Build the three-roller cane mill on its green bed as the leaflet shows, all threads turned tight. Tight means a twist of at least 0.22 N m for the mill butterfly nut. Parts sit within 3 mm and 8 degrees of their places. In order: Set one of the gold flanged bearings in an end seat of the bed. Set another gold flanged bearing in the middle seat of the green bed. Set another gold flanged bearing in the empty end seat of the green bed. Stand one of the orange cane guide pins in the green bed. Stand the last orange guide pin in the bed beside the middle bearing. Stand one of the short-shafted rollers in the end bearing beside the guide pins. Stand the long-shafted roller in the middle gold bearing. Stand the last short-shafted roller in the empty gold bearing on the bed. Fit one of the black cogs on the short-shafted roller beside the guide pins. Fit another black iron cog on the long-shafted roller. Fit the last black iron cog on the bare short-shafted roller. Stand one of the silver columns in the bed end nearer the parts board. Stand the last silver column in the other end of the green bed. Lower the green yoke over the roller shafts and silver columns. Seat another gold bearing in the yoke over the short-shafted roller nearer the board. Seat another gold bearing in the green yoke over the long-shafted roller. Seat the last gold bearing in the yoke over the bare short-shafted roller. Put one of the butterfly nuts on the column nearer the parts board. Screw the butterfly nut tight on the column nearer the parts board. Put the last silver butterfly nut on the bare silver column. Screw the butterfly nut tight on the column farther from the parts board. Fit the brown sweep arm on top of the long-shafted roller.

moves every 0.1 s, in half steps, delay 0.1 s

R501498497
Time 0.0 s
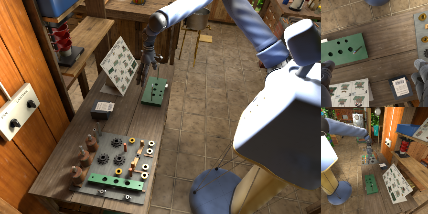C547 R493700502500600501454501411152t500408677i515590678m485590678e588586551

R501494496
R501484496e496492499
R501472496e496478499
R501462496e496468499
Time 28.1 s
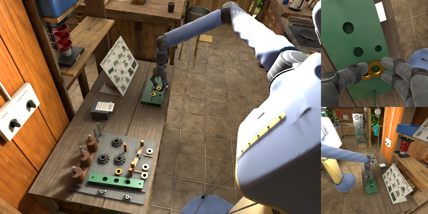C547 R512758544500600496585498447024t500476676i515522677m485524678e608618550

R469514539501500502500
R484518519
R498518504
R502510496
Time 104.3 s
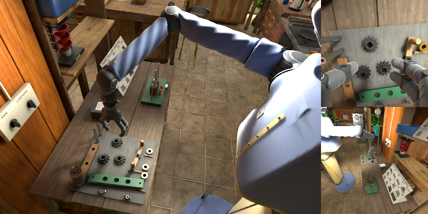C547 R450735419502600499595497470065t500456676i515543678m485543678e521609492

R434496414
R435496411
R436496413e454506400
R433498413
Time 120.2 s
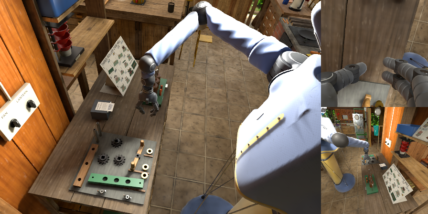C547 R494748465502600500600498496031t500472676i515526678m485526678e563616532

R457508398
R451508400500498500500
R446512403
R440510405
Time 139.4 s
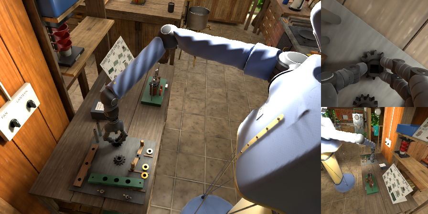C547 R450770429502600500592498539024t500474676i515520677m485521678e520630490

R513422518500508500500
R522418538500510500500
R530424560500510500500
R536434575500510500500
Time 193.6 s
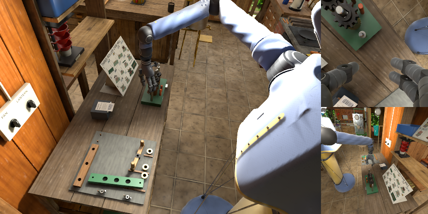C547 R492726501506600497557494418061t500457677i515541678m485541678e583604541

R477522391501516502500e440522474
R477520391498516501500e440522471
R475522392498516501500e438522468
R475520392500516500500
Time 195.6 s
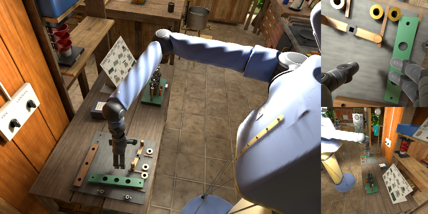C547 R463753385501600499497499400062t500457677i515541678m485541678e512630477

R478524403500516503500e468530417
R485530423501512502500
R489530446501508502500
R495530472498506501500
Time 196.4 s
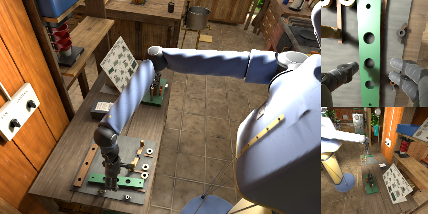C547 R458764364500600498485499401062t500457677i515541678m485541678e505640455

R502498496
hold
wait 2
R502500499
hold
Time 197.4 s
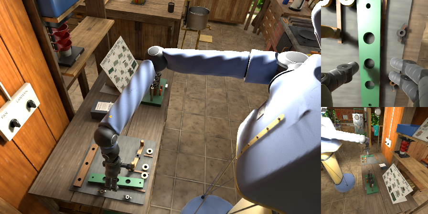C547 R458764364500600498486498401062t500457677i515541678m485541678e505641455

R500534510500490500500
R501538502
R502532499
R500520497
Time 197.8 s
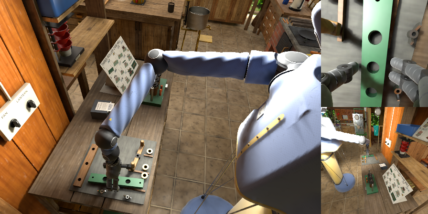C547 R458772367501600498492498400062t500457677i515541678m485541678e505644456

R502508496
hold
hold
Rt500504500i500496500m500496500
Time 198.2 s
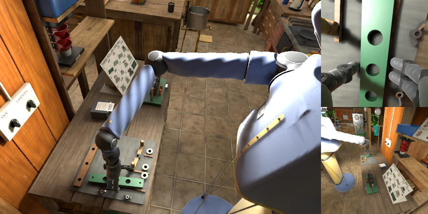C547 R458774366500600499492499400062t500457677i515541678m485541678e506646455

Rt500505500i500495500m500495500
Rt500505500i500495500m500495500
Rt500505500i500495500m500495500
R500500497t500501500i500495500m500495500
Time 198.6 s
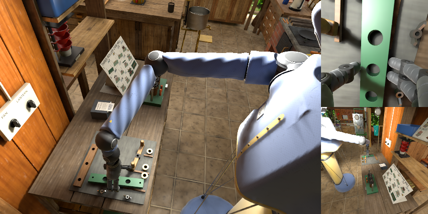C547 R458774367500600499492499400053t500461677i515537678m485537678e506646455

Ri500495500m500495500
Rt500505498i500497499m500497499
Rt500517495i500490497m500490497
Rt500528492i500482495m500482495
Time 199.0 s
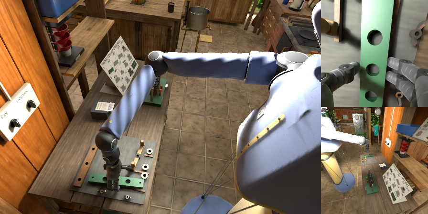C547 R458774366500600499492499400050t500461676i515534678m485533678e506646455

Rt500530490i500479494m500480494
Rt500529491m500479494
R502494496
R502492496i500479494
R500490497
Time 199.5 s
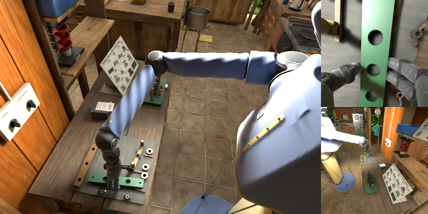C547 R458774367500600498492498400047t500464676i515533678m485533678e506646455

R500486497
R502482496
R502480496
R500480497
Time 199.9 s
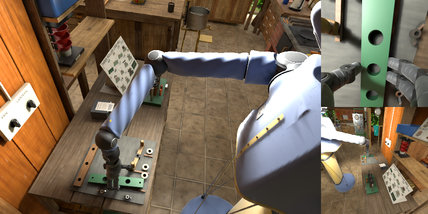C547 R458773366500600498492498400046t500464676i515533678m485533678e506646456

R502478499
R502482499
R502480499e497492495
Re497492495
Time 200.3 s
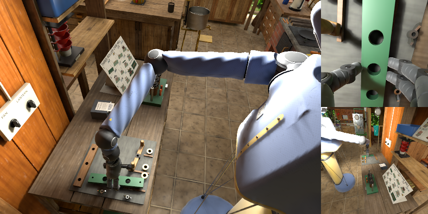C547 R458771366500600498492498400046t500465676i515533678m485533678e506645456

hold
hold
R500486497
R500482497
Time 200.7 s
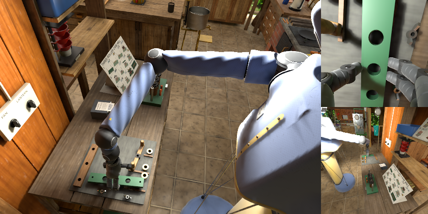C547 R458770366501600499492499400046t500465676i515533678m485533678e505644456

R502482499
R502482499
R502482499
R500480497
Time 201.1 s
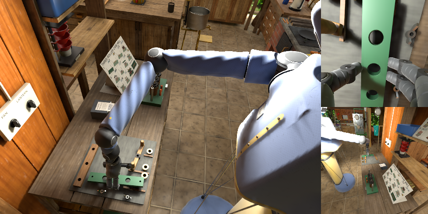C547 R458769367501600498492498400046t500465676i515533678m485533678e505643456

R500480497
R500476497501498502500
R503466500501496502500
R505456507500494500500e499472513
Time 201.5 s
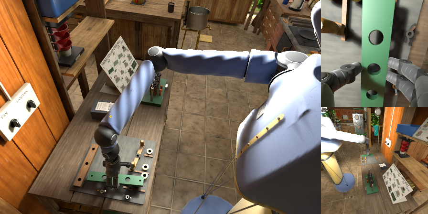C547 R458766367500600499492499400046t500465676i515533678m485533678e505641457

R508442521500488500500e502464523
R512432538501484502500e509456540
R520430559500482503500e518450561
R525436580500480503500e528450578
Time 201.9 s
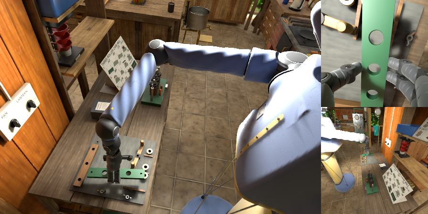C547 R459756371499600499501499400046t500465676i515533678m485533678e506634463

R527444594501478502500e537452587
R528454598501478502500e544460586
R529460600501478502500e547464587
R529464600501478502500e553460585
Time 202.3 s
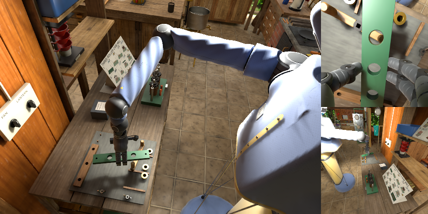C547 R466745394497600499519499402046t500465676i515533678m485533678e517621487

R532468600501476502500e558466586
R527462601501478502500i500478493m500478493e562466581
R533482602503478500500t500515495i500484496m500484496e563484575
R530484601503478500500t500509498i500489498m500489498e566482573
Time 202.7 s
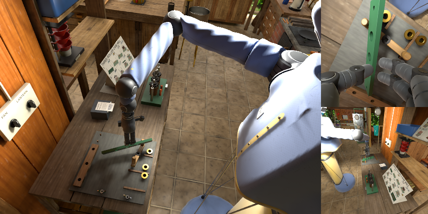C547 R471739413496600499534500406003t500489668i515515672m485515672e527616501

R521482581501482502500t500488510i500508507m500508507e558478562
R512490538t500487510i500508507m500508507e530492528
R502494506502498499500t500492507i500505505m500505505
Rt500501501i500498501m500498501
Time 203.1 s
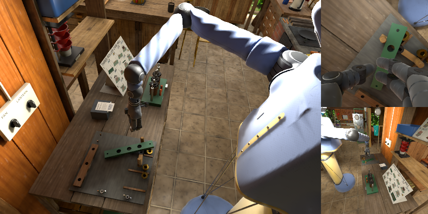C547 R476736430494600498545501411008t500485675i515515677m485515677e539611513

R498492494t500505500i500495500m500495500
Rt500505500i500495500m500495500
Rt500504500i500495500m500495500
Rt500499500i500502500m500502500
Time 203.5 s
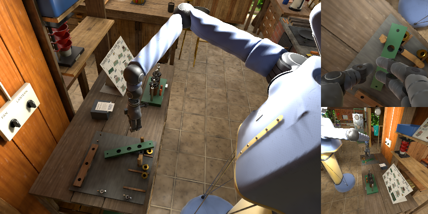C547 R475736430495600499545501411002t500487676i515512678m485512678e538612512

R500506493500502500500t500488500i500512500m500512500
R498518484500504500500t500480500i500520500m500520500
R497526478500506497500t500475500i500525500m500525500e482518486
R494526477500508497500t500479500i500521500m500521500e481520484
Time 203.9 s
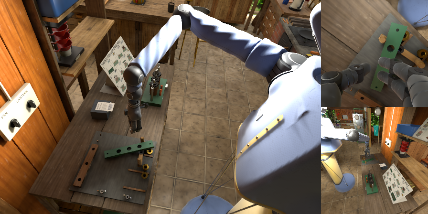C547 R475739428496600499543501410028t500474677i515524678m485524678e536614510

R497526478500508500500e482522486
R499528481500508500500e487524489
R498526480499508498500
R498528480499506498500
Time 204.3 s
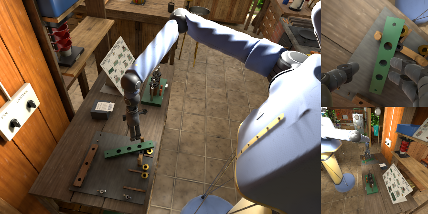C547 R474745425497600499538500408061t500457677i515541678m485541678e533617507

R498526480500506500500
R498526480502508499500
R497528478500508497500
R497528478499508498500
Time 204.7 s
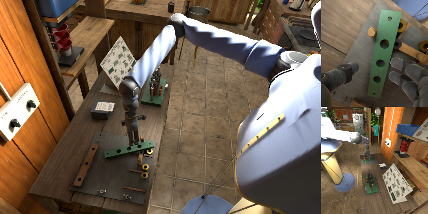C547 R473751421498600499533500406062t500457677i515541678m485541678e530622504

R496526481500508500500
R498526480500506500500
R498526480499506498500
R497524482500508497500e486516480
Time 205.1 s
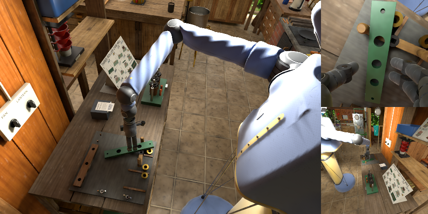C547 R472758417500600499528499404062t500457677i515541678m485541678e527628500

R498516487e491508487
Re497504495
hold
hold
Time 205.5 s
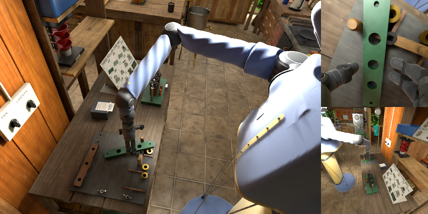C547 R472762414501600499525498403062t500457677i515541678m485541678e525630497

hold
hold
R498512497493500493500
R492528496485498486500
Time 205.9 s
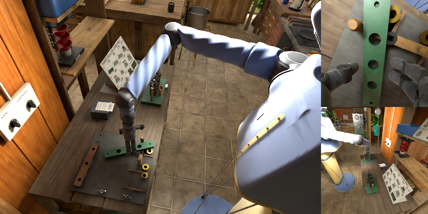C547 R472762414501600499525498403062t500457677i515541678m485541678e525630497

R494538499489498488500
R499540498
R502534496
R502522496
